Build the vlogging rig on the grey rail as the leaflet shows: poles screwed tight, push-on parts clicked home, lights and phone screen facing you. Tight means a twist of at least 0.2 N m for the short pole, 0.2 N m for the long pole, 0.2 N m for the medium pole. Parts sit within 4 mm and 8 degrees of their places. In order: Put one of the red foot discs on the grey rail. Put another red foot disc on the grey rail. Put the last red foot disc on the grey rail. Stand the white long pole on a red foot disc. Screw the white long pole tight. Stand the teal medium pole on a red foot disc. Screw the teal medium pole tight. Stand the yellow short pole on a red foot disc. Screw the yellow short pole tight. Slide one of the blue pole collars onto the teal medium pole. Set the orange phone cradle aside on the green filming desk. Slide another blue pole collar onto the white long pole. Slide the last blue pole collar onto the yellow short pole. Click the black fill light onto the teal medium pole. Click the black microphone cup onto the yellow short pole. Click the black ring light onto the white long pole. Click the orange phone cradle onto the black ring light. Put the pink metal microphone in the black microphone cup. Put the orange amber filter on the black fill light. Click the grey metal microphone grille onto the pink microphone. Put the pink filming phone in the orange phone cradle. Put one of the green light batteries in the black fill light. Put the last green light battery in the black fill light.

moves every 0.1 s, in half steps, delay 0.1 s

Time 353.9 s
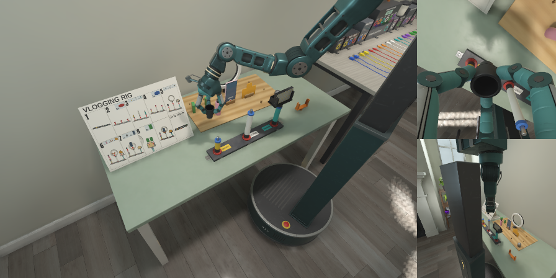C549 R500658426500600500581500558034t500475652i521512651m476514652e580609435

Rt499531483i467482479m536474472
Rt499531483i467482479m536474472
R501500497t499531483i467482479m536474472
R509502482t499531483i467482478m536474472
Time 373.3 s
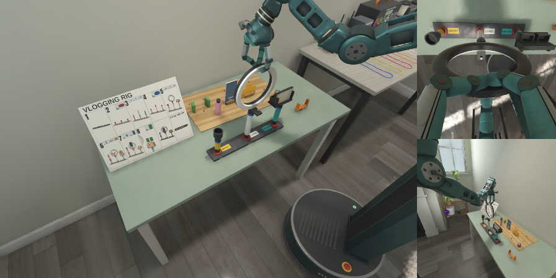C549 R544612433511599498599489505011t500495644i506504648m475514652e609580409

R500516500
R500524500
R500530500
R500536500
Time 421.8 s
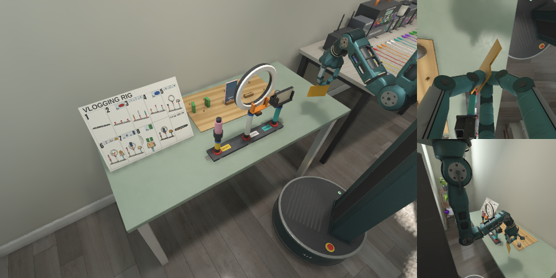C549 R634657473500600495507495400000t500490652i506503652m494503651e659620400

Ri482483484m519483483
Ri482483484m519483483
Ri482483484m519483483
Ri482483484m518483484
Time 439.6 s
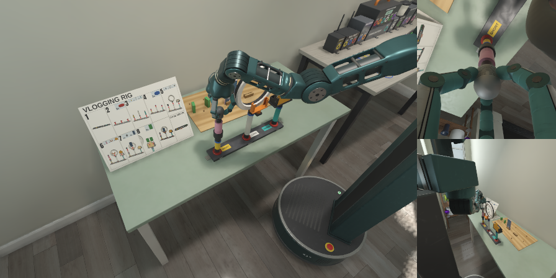C549 R510646408499600499557500418028t500479651i520512652m480511652e583609397

Ri454474455m545476457
R501504502501502497500i454475455m545476457
R499512503m545476457
R498514501i454475454m545476456
R500514500i454475454m545476456
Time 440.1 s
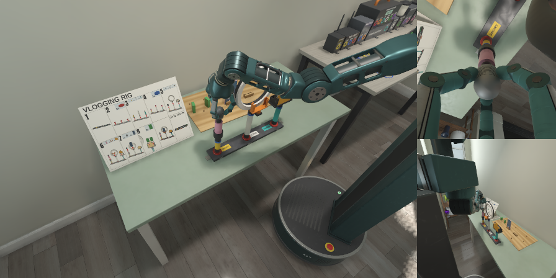C549 R510647408501600499557499418028t500479651i520512652m480511652e583608397

R500514500i454475454m545476457
R500516500i454475454m545476457
R500516500i454475454m545476457
R501518502i454475454m545476457
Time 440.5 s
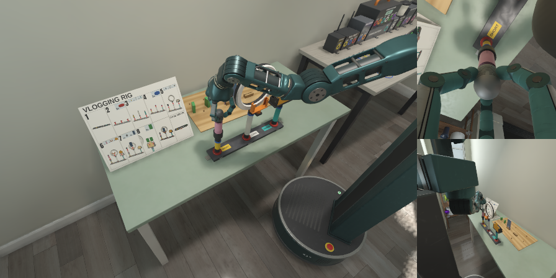C549 R509651408501600499557499418028t500479651i520512652m480511652e583609397

R501514502i454475454m545476457
R500508500i454475454m545476457
Ri454475455m546476457
Rt500536475i454475455m546476457
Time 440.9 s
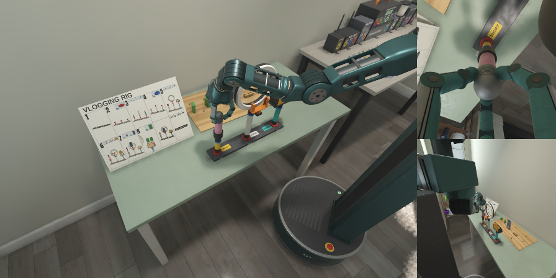C549 R509653408500600499557499418028t500479651i520512652m480511652e583610397

Ri454475455m546476457
R501508502i454475454m546476456
R501514502i454475455m546476457
R501520502i454475455m546476457
R501526502i455475455m545476457
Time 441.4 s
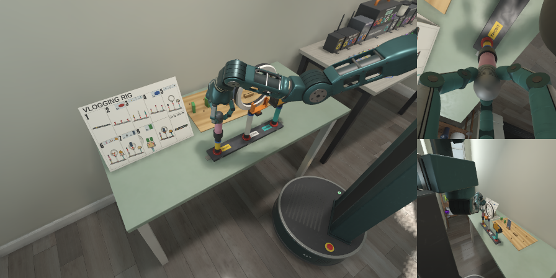C549 R509653408500600500557500418028t500479651i520511651m481511651e583610397

R501532502t500536476i455475456m545477458
R501536502t500537474i456474458
R501536502501500496500
R501536502
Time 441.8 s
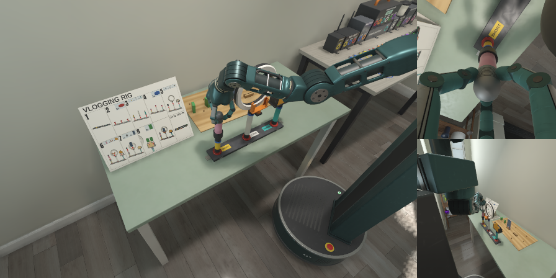C549 R509654408499600500557501418027t500479651i520511651m481511651e584610397

R501534502
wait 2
R501524502
R501514502
R501506502
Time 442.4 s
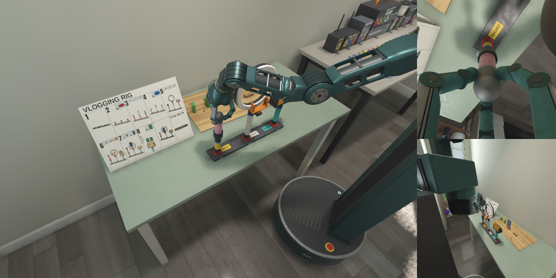C549 R509654408499600500557500418027t500479650i520511651m481511651e584610397

R501496502
R501486502
R501478502
R501482502
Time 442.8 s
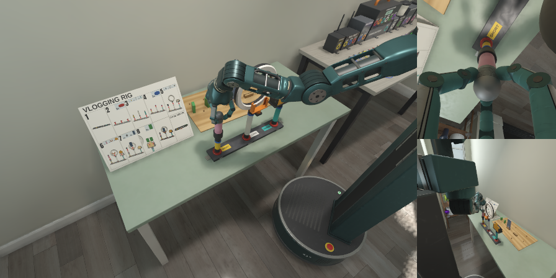C549 R509653408501600500557499418027t500479651i520511651m481511651e583610397

hold
hold
hold
R501504502
R501510502
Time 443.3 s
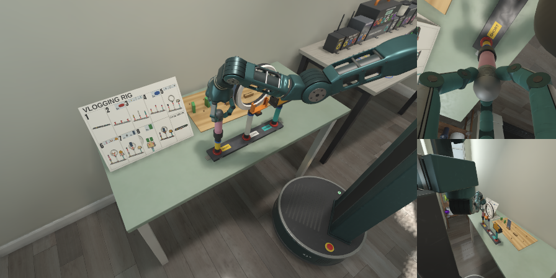C549 R509651408501600500557499418027t500479651i520511651m481511651e583609397

R503512501
R501510502t500530482i463479472m536479472
R500506500t500511495i486492493m514492493
Rt500499500i500500501m500500501
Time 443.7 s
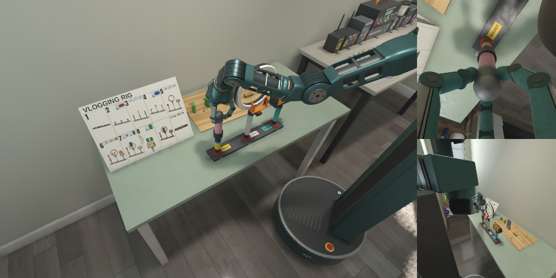C549 R509653408501600499557499418028t500479651i520511651m480511651e583610397

R501500502t500499500i501500500
Rt500499500m499500500
Rt500499499i501500499m499500499
Rt500495499i504502499m496502499
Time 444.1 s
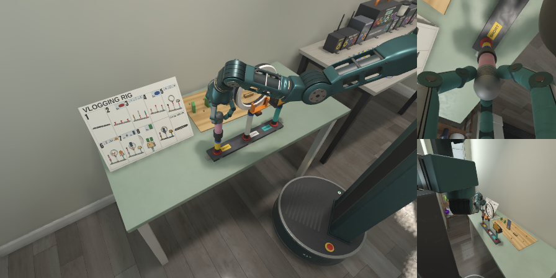C549 R509653408501600500557499418033t500476651i522513652m478513652e583610397

Rt500492500i506503500m494503500
Rt500494502
Ri503502501m497502501
Rt500499501
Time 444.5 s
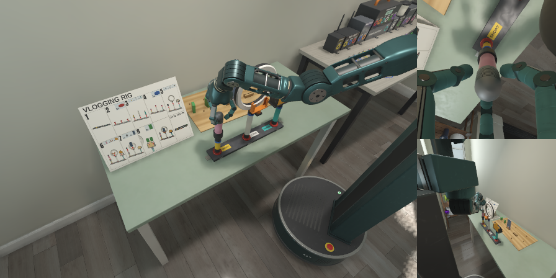C549 R509653409501600500557499418045t500469651i527515652m473515652e583610397

hold
hold
R500478500
R500456500t500497500i502501500m498501500
R500448500t500491500i507504500m493504500
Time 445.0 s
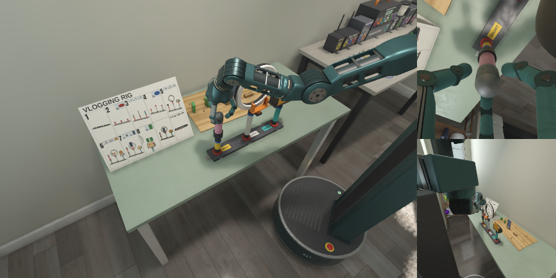C549 R509650408501600500557500418048t500468652i528516652m472516652e583609397

R497448499498502501500t500486500i512507500m488507500
R487450498492514509500t500483500i515509500m485509500
R475456502485528518500t500483500i516509500m484509500
R470456518475540527500t500486500i513507500m487507500
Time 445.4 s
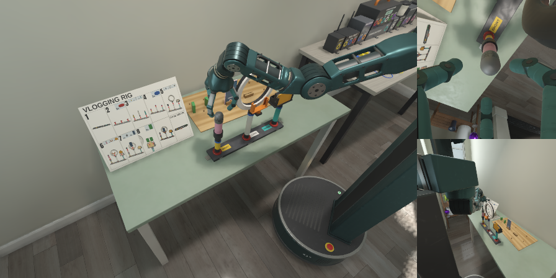C549 R507639408496600496550499414079t500452653i541524652m459524653e581605397

R471452539470550536500
R478454560469556538500
R486458570469560538500
R497462577470560537500
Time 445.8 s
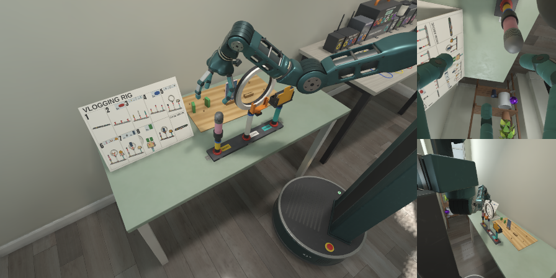C549 R501629417465592482516487402101t500441653i551529652m449529653e581605405

R506468580473560539500
R519474582474560541500
R533480584474562541500
R541486583474560541500
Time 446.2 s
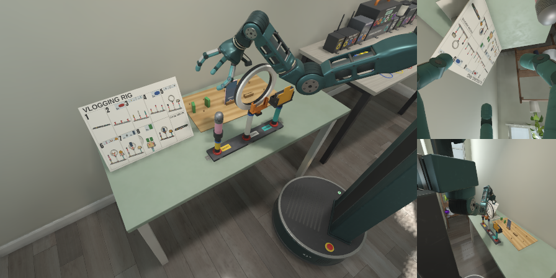C549 R502622435432573489478465409101t500441653i551529652m449529653e587613415

R544490580470558537500
R543496578465558533500
R538502574460558531500
R533512565457558527500
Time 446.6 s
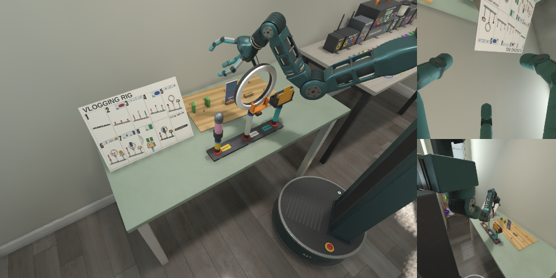C549 R511619454414551509456436437101t500441653i551529652m449529653e597624421

R528520558453556524500
R521524554451556525500
R517528551451556523500
R515528545450554521500
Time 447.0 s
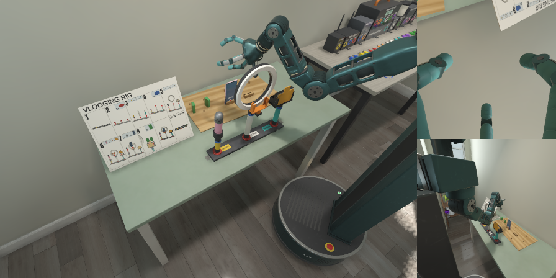C549 R517624468415540533455411491101t500441653i551529652m449529653e603629427

R513528540450556519500
R513528533451556517500
R515526526450558515500
R515524520451560510500
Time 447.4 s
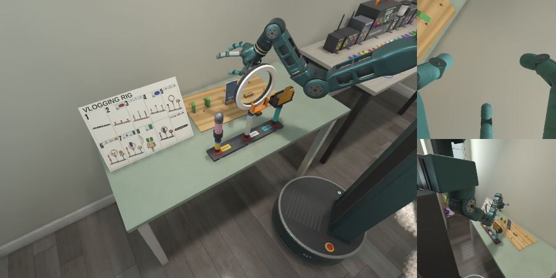C549 R520630476425544549471411536101t500441653i551529652m449529653e605629429

R516522516452560508500
R517520513451560506500
R517520511451560504500
R516518509453562503500
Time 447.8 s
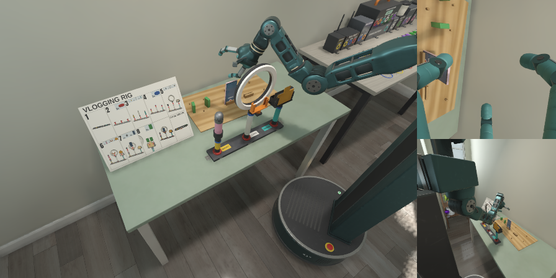C549 R525635479447561559501431573101t500441653i551529652m449529653e603626432

R514520510454564503500
R513520513457564504500
R511524515460564505500
R510526518460566507500
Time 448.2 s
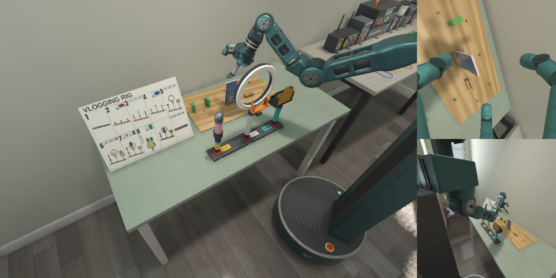C549 R528640482473580554541459581101t500441653i551529652m449529653e600621435

R507528521461568511500
R508532525464568512500
R507534527467566513500
R508536529467568515500
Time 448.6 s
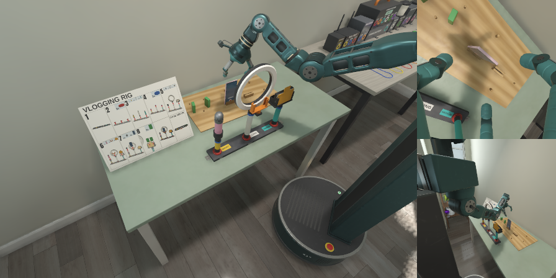C549 R530647486491592538580484557101t500441653i551529652m449529653e600618440

R508540529467568515500
R508546529469564515500
R506548525475556513500
R506550517482540508500
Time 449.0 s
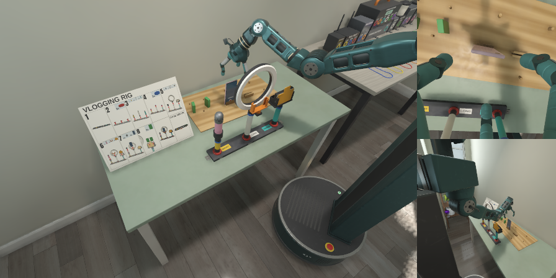C549 R532657492495598518599503513101t500441653i551529652m449529653e602617444

R503546508491520505500
R503528501499508503500
hold
R500500500
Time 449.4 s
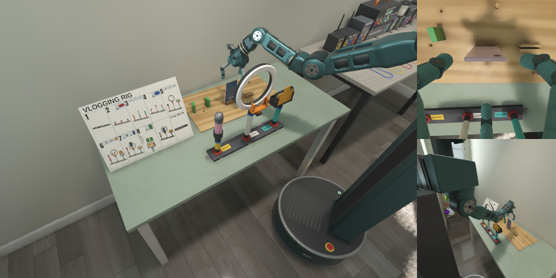C549 R533665493494599512600507498101t500441653i551529652m449529653e605619445

hold
R500504500
R499518498
R500538494
R501550496
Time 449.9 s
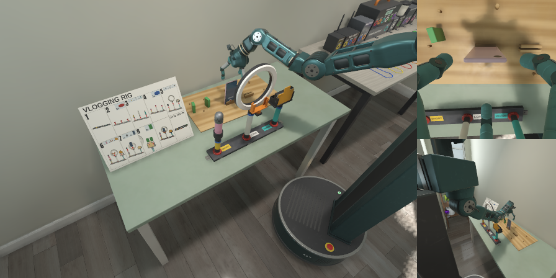C549 R533666493494599513600507498101t500441653i551529652m449529653e605619445

R501552497
R500544500
R500530500
R500514500
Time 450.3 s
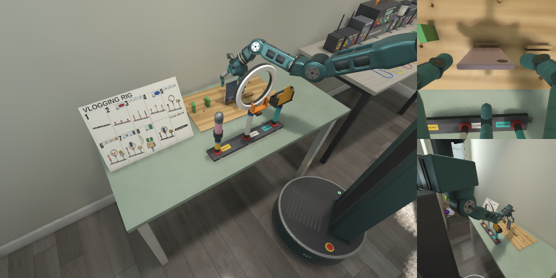C549 R533677493494599512600506498101t500441653i551529652m449529653e605621444

hold
hold
Rt500504500i497499500m502499500
Rt500509500i493496500m507496500
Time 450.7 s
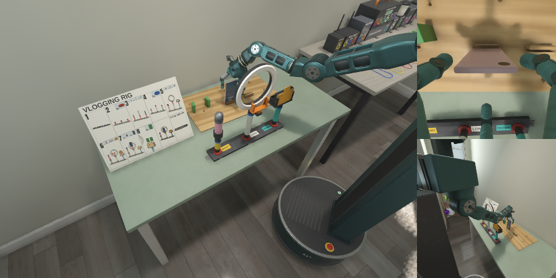C549 R533679492494599513600507498101t500441653i551529652m449529653e605621444

Rt500512500i489494500m510494500
Rt500510500i490494500m510494500
Rt500511500i490494500m510494500
Rt500498500i501500500m510494500
